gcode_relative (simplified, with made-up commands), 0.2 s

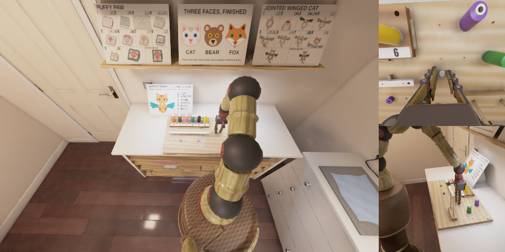R 461 -384 914, -1 1 -100, -51 -86 0, 27. Base. Camera 42 148 1812, 52 -30 -80, -50 -87 0

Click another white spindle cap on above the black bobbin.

G91 G1 X0.0 Y0.0 Z0.0 A0.0 B0.0 C0.0 S0.7
